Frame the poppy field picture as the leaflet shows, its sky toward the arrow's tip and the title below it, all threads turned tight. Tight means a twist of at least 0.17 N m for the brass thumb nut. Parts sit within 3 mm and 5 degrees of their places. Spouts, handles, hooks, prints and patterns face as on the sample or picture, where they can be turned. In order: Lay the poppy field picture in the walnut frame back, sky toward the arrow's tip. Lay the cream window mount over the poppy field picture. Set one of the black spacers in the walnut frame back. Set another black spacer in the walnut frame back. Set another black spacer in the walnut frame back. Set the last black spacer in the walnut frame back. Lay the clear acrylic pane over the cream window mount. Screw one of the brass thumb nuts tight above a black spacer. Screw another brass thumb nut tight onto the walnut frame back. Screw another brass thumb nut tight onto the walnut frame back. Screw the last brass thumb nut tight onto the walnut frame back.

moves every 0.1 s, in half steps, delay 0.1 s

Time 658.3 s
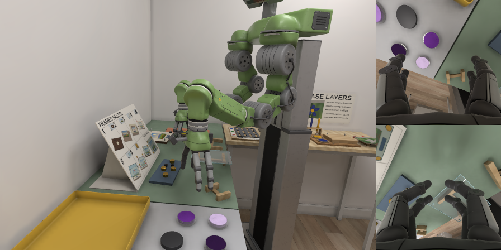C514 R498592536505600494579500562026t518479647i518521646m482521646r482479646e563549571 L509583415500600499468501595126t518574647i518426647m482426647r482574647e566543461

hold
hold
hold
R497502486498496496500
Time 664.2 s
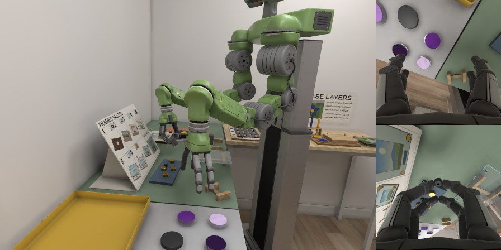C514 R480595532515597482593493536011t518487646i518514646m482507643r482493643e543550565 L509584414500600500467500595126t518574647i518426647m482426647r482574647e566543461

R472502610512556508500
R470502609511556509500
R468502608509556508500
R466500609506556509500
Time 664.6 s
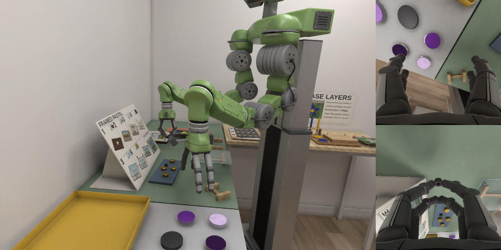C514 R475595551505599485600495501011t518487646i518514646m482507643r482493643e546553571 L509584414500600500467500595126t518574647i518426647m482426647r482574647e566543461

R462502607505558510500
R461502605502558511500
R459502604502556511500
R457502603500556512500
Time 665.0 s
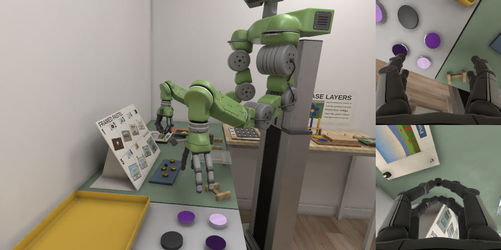C514 R465595576491599489590503456011t518487646i518513646m482507643r482493643e544556575 L509584414500600500467500595126t518574647i518426647m482426647r482574647e566543461

R457502601499556513500
R452502600497556512500
R451502599494556513500
R451502599493556515500
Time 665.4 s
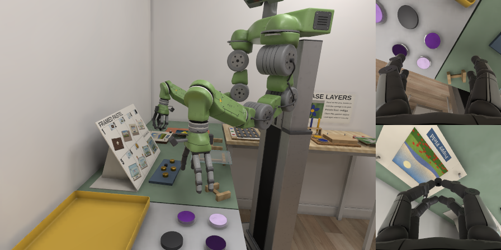C514 R455596597480598493565508425011t518487646i518513646m482507643r482493643e539558581 L509583414500600500467500595126t518574647i518426647m482426647r482574647e566543461

R451502599493556515500
R449502598490554515500
R450502592490550515500
R457502582490546515500
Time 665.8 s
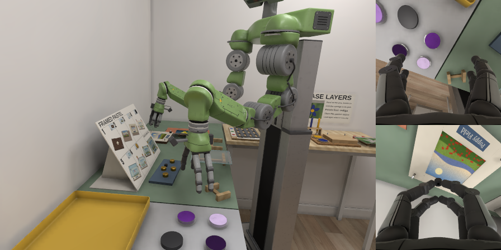C514 R444597617469595497530506405011t518487646i518513646m482507643r482493643e531557589 L509583414500600500467500595126t518574647i518426647m482426647r482574647e566543461

R468500565491536513500
R480500542495524508500
R489498521497514505500
R495498508t500505498i500493497m500499500r500501500
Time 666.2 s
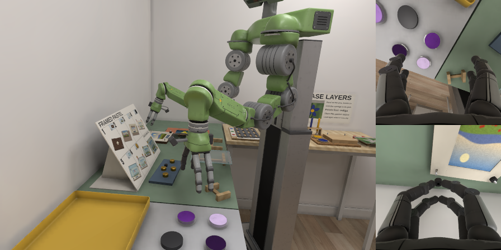C514 R437597632462592499504501400011t518487646i518513646m482507643r482493643e527555595 L509583414500600500467500595126t518574647i518426647m482426647r482574647e566543461

R499498502499502502500t500503499i500496498m500503501r500498501
hold
Ri500496499r500498501
hold
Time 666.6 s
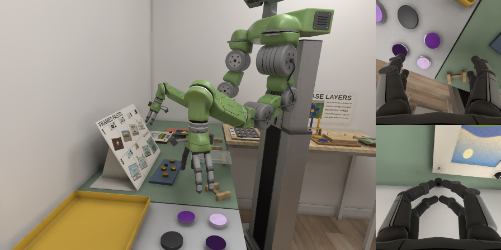C514 R436597633461592500501500400011t518487646i518514646m482509644r482492644e526555596 L509583414500600500467500595126t518574647i518426647m482426647r482574647e566543461

hold
hold
hold
R502498497
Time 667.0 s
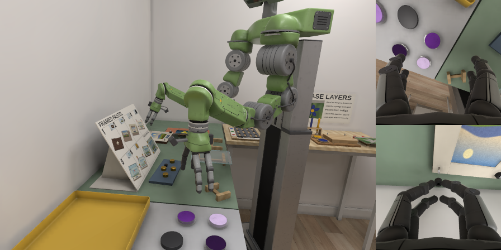C514 R436597633461592500501500400012t518487646i518514646m482510644r482491645e526555596 L509583414500600500467500595126t518574647i518426647m482426647r482574647e566543461

hold
hold
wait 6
R503510499
R503522499
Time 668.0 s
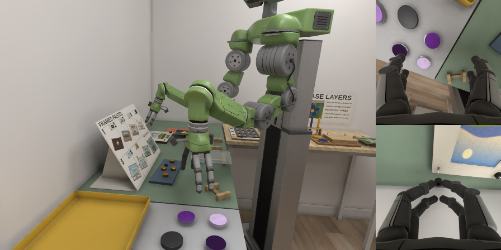C514 R436597632461592500501500400012t518487646i518514646m482510644r482491645e526555596 L509583414500600500467500595126t518574647i518426647m482426647r482574647e566543461

R502528501
R500526500
R503524499
R503522499
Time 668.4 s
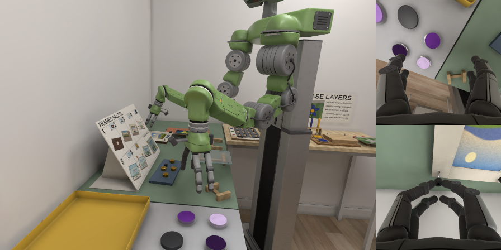C514 R435602633461592500501500400012t518487646i518514646m482510644r482491645e527556596 L509583414500600500467500595126t518574647i518426647m482426647r482574647e566543461

R503520499
R503516499
R503512499
R502506501
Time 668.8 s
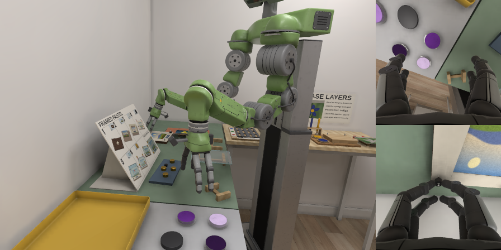C514 R436607632461592500501500400012t518487646i518514646m482510644r482491645e527558595 L509583414500600500467500595126t518574647i518426647m482426647r482574647e566543461

hold
hold
hold
R501498498t500501500i500497499
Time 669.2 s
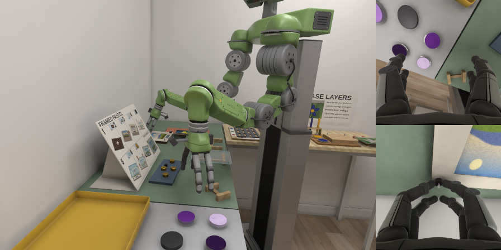C514 R436608633461592500501500400012t518487646i518514646m482510644r482491645e527558595 L509583414500600500467500595126t518574647i518426647m482426647r482574647e566543461

Rt500501500i500499500
Rt500499500i500501500m500501500r500499500
Rt500498500i500502500m500502500r500498500
Rt500497500i500503500m500503500r500497500
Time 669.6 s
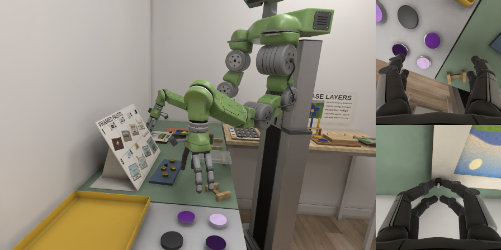C514 R435608633461592500501500400013t518486647i518515646m482510644r482491645e527558595 L509583414500600500467500595126t518574647i518426647m482426647r482574647e566543461

Rt500497500i500503500m500504500r500496500
Rt500495500i500504500m500507501r500493501
Rm500507502r500492502
Rm500506502
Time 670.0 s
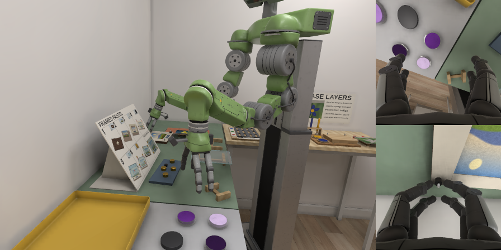C514 R435608633461592500501500400020t518482647i518518646m482514645r482486645e527558595 L509583414500600500467500595126t518574647i518426647m482426647r482574647e566543461

Ri500502500m500504501r500496501
Rt500499500i500501500
Rr500498500
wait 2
R503478499
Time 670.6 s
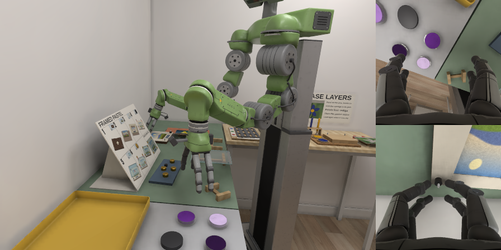C514 R435608633461592500501500400026t518479647i518521646m482520646r482479646e527558595 L509583414500600500467500595126t518574647i518426647m482426647r482574647e566543461

R505454496
R516436479498504499500
R528434456498508496500
R544454428497514493500
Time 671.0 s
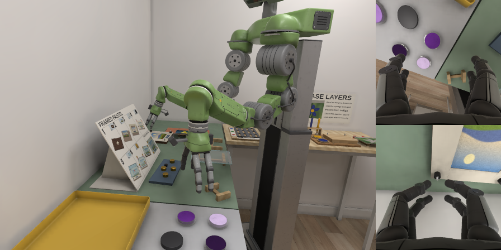C514 R437600631461592500500500400026t518479647i518521646m482520646r482479646e528557595 L509583414500600500467500595126t518574647i518426647m482426647r482574647e566543461

R556478410495518492500
R564496401492518490500
R565498399492518490500
R563500398494520491500e556510453 Le498502499
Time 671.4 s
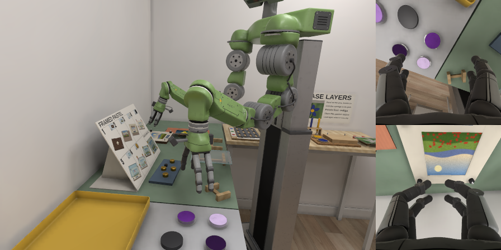C514 R447594615465594502489497401026t518479647i518521646m482520646r482479646e537561586 L509583414500600500467500595126t518574647i518426647m482426647r482574647e566543461

R561502399494520491500
R557502396494520491500
R555504393494520491500
R550502392495520490500
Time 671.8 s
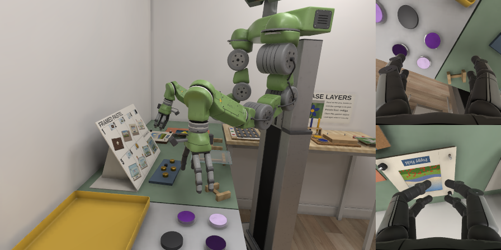C514 R460594594471596502474495403026t518479647i518521646m482520646r482479646e548563577 L509584414500600500467500595126t518574647i518426647m482426647r482574647e566543461

R545504389495522490500
R538504386495522490500
R533506386494520491500
R526506386494520491500
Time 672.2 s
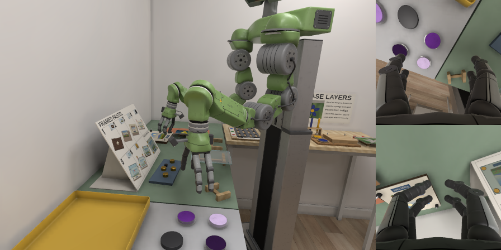C514 R469595571477597504460494409026t518479647i518521646m482520646r482479646e555564572 L509584414500600500467500595126t518574647i518426647m482426647r482574647e566543461

R523506384497522491500
R515506384497522491500
R511506383495520492500
R505506382495520492500
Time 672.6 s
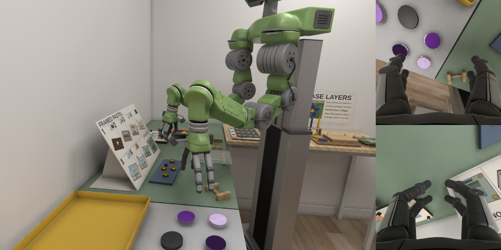C514 R474596548484599505446495416026t518479647i518521646m482520646r482479646e552564567 L509584414500600500467500595126t518574647i518426647m482426647r482574647e566543461

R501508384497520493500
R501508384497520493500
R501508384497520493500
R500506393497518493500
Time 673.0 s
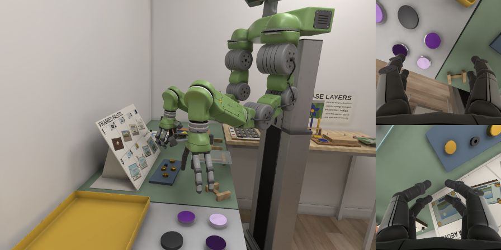C514 R475598523489599506434498425026t518479647i518521646m482520646r482479646e543562558 L509584414500600500467500595126t518574647i518426647m482426647r482574647e566543461

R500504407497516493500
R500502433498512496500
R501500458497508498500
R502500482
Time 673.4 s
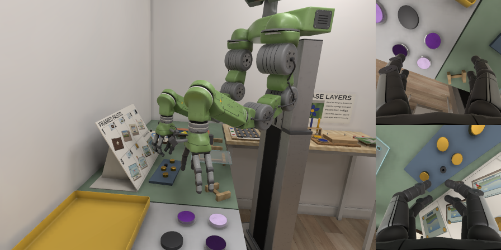C514 R475600503495600507425501434026t518479647i518521646m482520646r482479646e536558547 L509584414500600500467500595126t518574647i518426647m482426647r482574647e566543461

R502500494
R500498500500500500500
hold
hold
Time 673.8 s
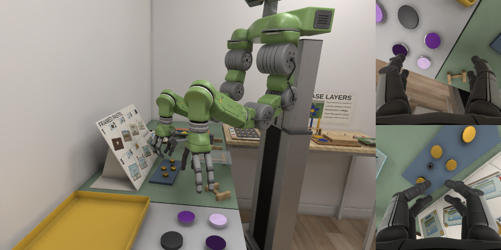C514 R475600501495600506424500435026t518479647i518521646m482520646r482479646e535558545 L509584414500600500467500595126t518574647i518426647m482426647r482574647e566543461

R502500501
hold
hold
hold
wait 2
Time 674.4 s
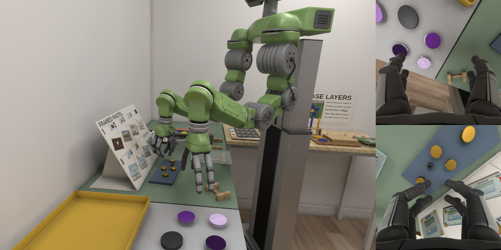C514 R475600500495600506424501435026t518479647i518521646m482520646r482479646e535558545 L509584414500600500467500595126t518574647i518426647m482426647r482574647e566543461

R509486501504500505500
R518476497512500510500
R531484492525500521500
R543502489532500528500
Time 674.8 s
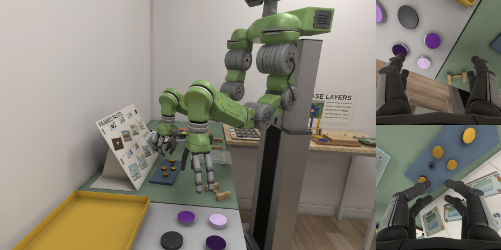C514 R477597500490599512424500435026t518479647i518521646m482520646r482479646e536557544 L509584414500600500467500595126t518574647i518426647m482426647r482574647e566543461

R537506491529500526500
R524506496518500516500
R510504499509500508500
R506504502505500503500
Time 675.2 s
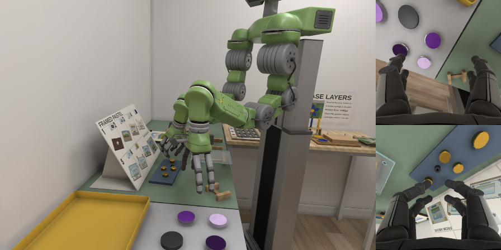C514 R483598499475593528424500435026t518479647i518521646m482520646r482479646e543558541 L509584414500600500467500595126t518574647i518426647m482426647r482574647e566543461

hold
hold
hold
hold
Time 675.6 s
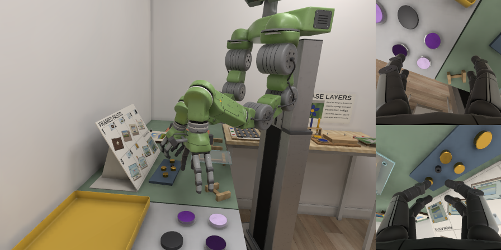C514 R483599499475592530424500435026t518479647i518521646m482520646r482479646e544558541 L509584414500600500467500595126t518574647i518426647m482426647r482574647e566543461

hold
hold
R501500506
hold
hold
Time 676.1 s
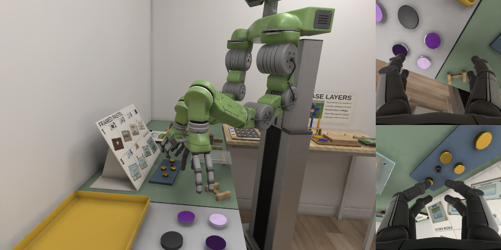C514 R483599499475592530424500435026t518479647i518521646m482520646r482479646e544558541 L509584414500600500467500595126t518574647i518426647m482426647r482574647e566543461

hold
hold
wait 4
R502516501
R502532501
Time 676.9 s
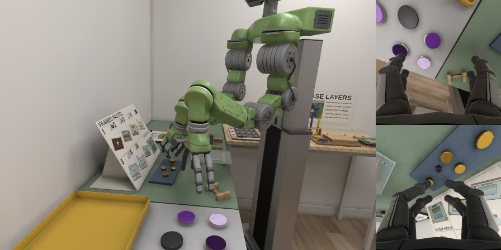C514 R483599499475592530424500435026t518479647i518521646m482520646r482479646e544558541 L509584414500600500467500595126t518574647i518426647m482426647r482574647e566543461

R502540501
R502536501
R502530501
R502522501
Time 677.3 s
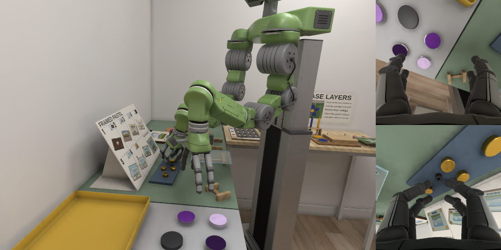C514 R483607499475592530424501435026t518479647i518521646m482520646r482479646e544561541 L509584414500600500467500595126t518574647i518426647m482426647r482574647e566543461

R502514501
hold
R501502503
hold
Rt500506500i500495500m500495500r500505500
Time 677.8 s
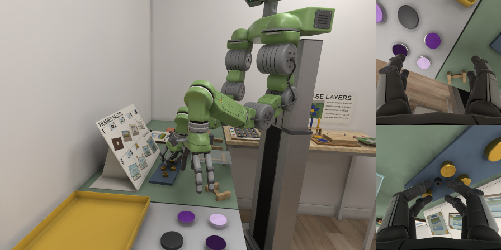C514 R483610499475592530424500435026t518479647i518520646m482520646r482479646e545562542 L509584414500600500467500595126t518574647i518426647m482426647r482574647e566543461

Rt500511500i500490500m500490500r500511500
Rt500503499i500496499m500496499r500504499
Rt500506498i500490497m500491497r500509497
Rt500506497i500490496m500491496r500509496
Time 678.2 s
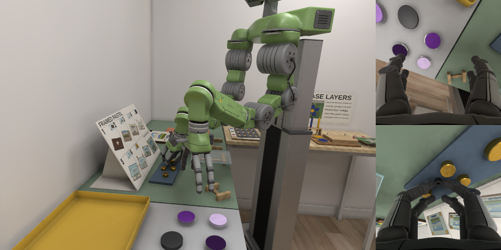C514 R483610499475592530424500435014t518485646i518515646m482514646r482486646e545562542 L509584414500600500467500595126t518574647i518426647m482426647r482574647e566543461

R503500502t500505499i500494499m500495499r500505499
Ri500495499m500498500r500502500
Rt500505498i500493498m500499500r500501500
Rt500506498i500492497m500497499r500502499
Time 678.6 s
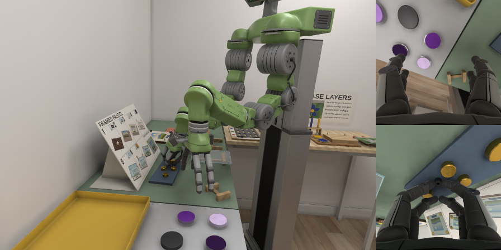C514 R483610499475592530424500435012t518486646i518514646m482508644r482492644e545562542 L509584414500600500467500595126t518574647i518426647m482426647r482574647e566543461

R501490503
R501472503t500507498i500491497m500497499r500503499
R501454503t500505498i500492498m500499500r500501500
R500444507500502500500t500503499i500495499m500502501r500498501
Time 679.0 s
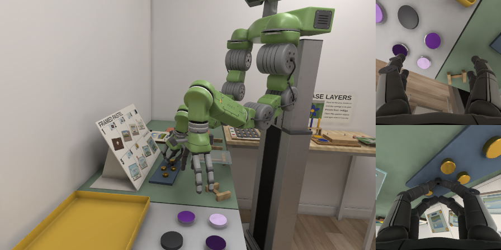C514 R483606499475592530424500435011t518487646i518514646m482506644r482493644e545562542 L509584414500600500467500595126t518574647i518426647m482426647r482574647e566543461

R499446523498508499500i500495499m500503501
R495452544496518500500i500494498m500501501
R489468572494530498500t500504499i500493497m500499500r500501500
R486484596495540497500i500492496m500498499r500502499
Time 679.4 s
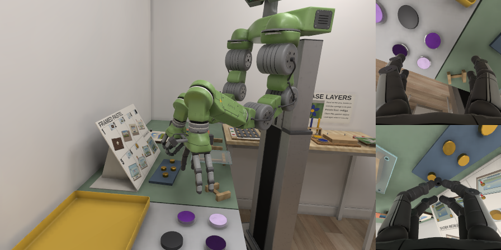C514 R482596505477593529419499441012t518486646i518514647m482509645r482491644e544559543 L509584414500600500467500595126t518574647i518426647m482426647r482574647e566543461

R485498612495546497500t500506498i500491497m500497499r500503499
R483500615495546497500i500491497m500497499r500504499
R483502615497548498500m500497499r500503499
R484502613499548497500t500508498i500490497m500496499r500504499
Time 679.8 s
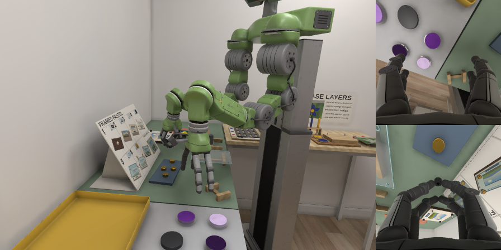C514 R479595527489595530405499470011t518486646i518514646m482507644r482493644e544558553 L509584414500600500467500595126t518574647i518426647m482426647r482574647e566543461

R486502615499548497500
R486502615501546498500
R484502613504546498500t500506497i500488495
R484502613504548498500
